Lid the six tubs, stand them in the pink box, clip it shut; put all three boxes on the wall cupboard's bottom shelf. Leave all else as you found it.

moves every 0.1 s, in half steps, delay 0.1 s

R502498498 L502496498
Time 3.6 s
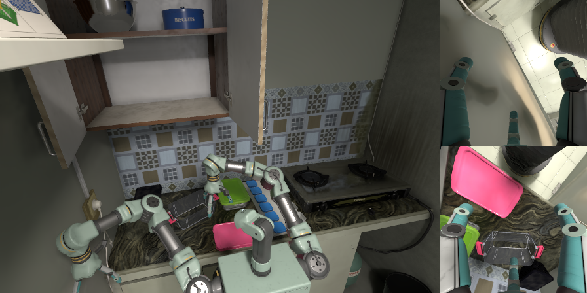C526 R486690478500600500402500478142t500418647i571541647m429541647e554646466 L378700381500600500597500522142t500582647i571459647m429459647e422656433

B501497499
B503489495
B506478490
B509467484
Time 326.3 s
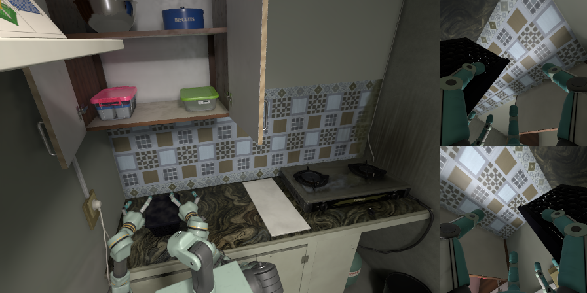C526 R445682477458507590413526457109t500437646i554530647m446532646e488744432 L398681467503508600404474505109t500563647i555470647m446469646e388744392

R497444495e502448502 L511442498e509452504
R497432495e495438503 L511430498i496487499e505440507
R497428495e495436503 L510428500e503436507
R497428495i496513499e496434501 L510428500e503436507
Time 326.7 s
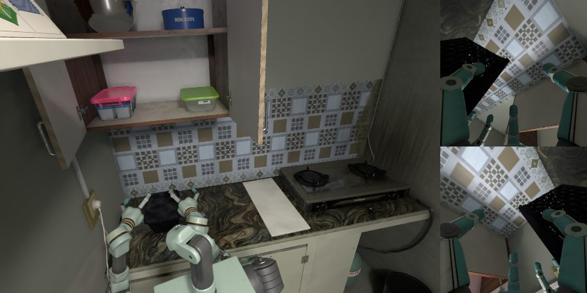C526 R446674478458507590413526457110t500437646i555531646m446532646e488737433 L398674467503507600404474505109t500563647i555469647m446469646e388737393

R497432495e500438502 L510432500e506440503
R497434495e502440500 L511434498i496487499e507442504
R497438495e506442501 L513438498e510446500
R497438493e506442501 L513438498e510446500
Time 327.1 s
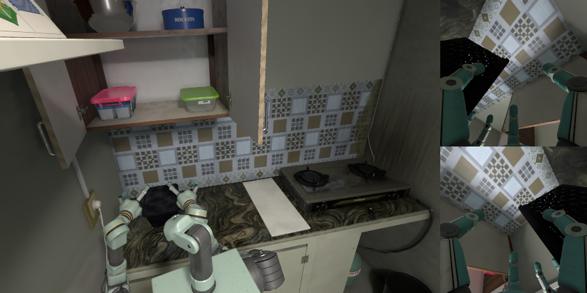C526 R445664478458507590413526457110t500437646i555531647m446532646e487727433 L398664467503508600404474505110t500563647i555469647m446469646e387727393

R497436493i495513499e506442501 L513436498e508446500
R497434493e504440501 L513434498e508444502
R497434495e504440501 L513434498e508442502
R497434495e504440501 L511434498e508442502
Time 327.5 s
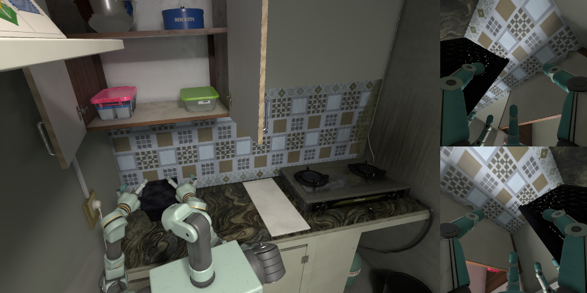C526 R446655477458507590413526457110t500437646i555531647m446532646e487718433 L398655467503508600404474505110t500563647i555469647m446469646e387718393

R497436495e506440501 L511436498e508444502
R497434495i495514499e504440501 L510434500e508442502
R497434495e504440501 L512434500i496487499e508442502
R497434495e504438501 L512432500e508442502
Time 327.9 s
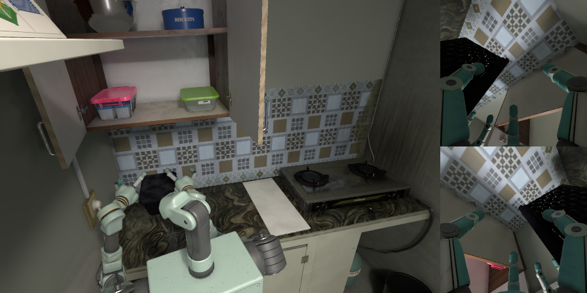C526 R446646478458507590413526457110t500437646i555531647m446532646e487708433 L398646467503508600404474505110t500563647i555469647m446469646e387708393

R497434495e506438503 L513432498e510442502
R497436493e506440501 L513434498e510444502
R497442493e510446502 L513442498e513450498
R497452493i495513499e516456501 L513452498i495486499e515462495
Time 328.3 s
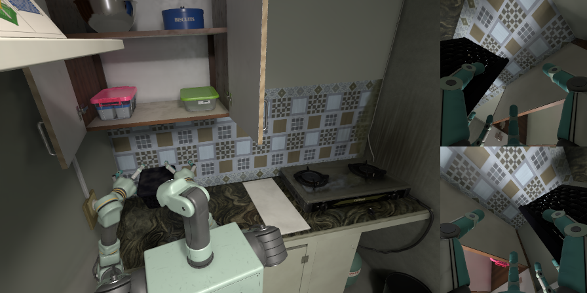C526 R446636478458507590413526457110t500437646i555532647m446532646e487699433 L398636467503508600404474505110t500563647i555469647m446469646e387699393

R497466495e516470501 L513468498e515476495
Le513490496
hold
Ri496513499
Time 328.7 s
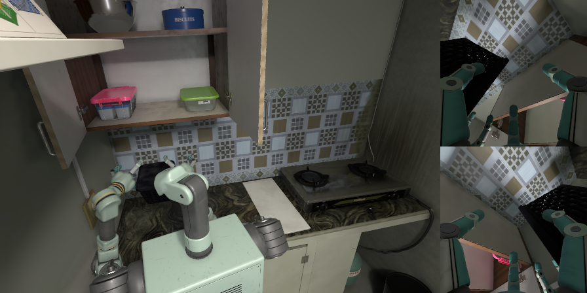C526 R446630478458507590413526457110t500437646i554531647m446532646e488692432 L398630467503508600404474505110t500563647i555468647m446469646e388693392

hold
hold
hold
R495494493 Li495487498
R493494493 L511494496501500494500 B500501497
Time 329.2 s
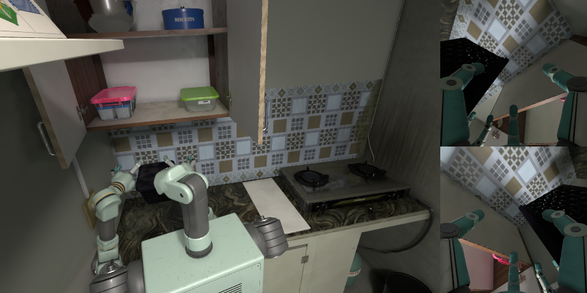C526 R446630478458507590413526457110t500437646i554531647m446532646e489692432 L398630467503508600404474505110t500563647i555468647m446469646e388693392

R491496494499494506500 L507494495 B499503494
R487496495 L504494493503498494500 B499506490
R481496494499490504500 L498494487503496496500 B498508487
R475494493499490504500 L495494485503494496500i495487499 B498509484
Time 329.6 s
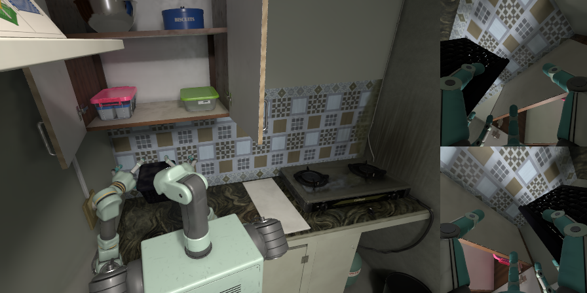C526 R447630478458507591413526458110t500437646i554531647m446532646e489692432 L399630468504507600404474505110t500563647i554469646m446469646e388693393

R473494495499488504500i496513498 L491496484501492494500 B498510481
R472494497499488506500 L491494482501492494500 B498512479
R472496499499486506500 L491496482501490494500 B498513478
R470496498499486506500i497513499 L489496482501490496500 B497513477
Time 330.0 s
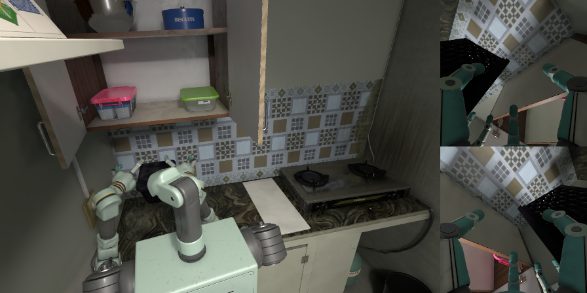C526 R447630478459507591413526459110t500437646i554531646m446532646e490692430 L399630468504507600404474506109t500563647i554469646m446469646e386693395

R468496496499484506500 L488496479501490496500i495486500 B498513476
R468496496499484506500 L488494479501490496500 B497513476
R470496496499484504500 L490494480501490494500e508506500 B498513477
R470496496499486504500 L492496480501490494500i496486499e512506500 B498512479
